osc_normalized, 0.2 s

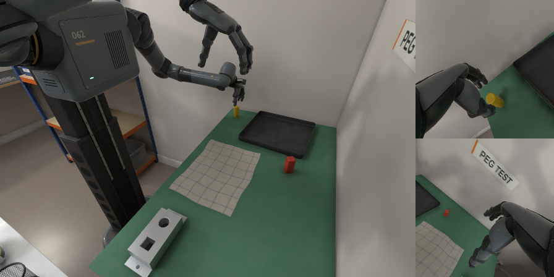R 505 17 460, 0 0 -100, 100 0 0, 96, tips 17 -13 122, 29 106 123, 6 107 125, -18 107 121. L 391 566 107, 0 -1 -100, -12 -99 1, 55, tips 17 -11 124, 27 -83 125, 6 -82 125, -16 -83 121. Base. Camera 681 -459 593, -36 74 -58, 91 41 -4

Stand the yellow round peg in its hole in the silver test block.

[0.000, 0.000, 0.000, 0.000, 0.000, 0.000, -1.00, 0.000, 0.000, 0.000, 0.000, 0.000, 0.000, 0.000, 0.000, 0.000, 0.000, 0.000, 0.000, -0.001, 0.000, -0.037, 0.000, 0.000, 0.000, -0.15, 0.000, 0.000, 0.000, 0.000, 0.000, 0.000, 0.000, 0.000, 0.000, 0.000, 0.000, 0.000, 0.000, 0.000, 0.000]
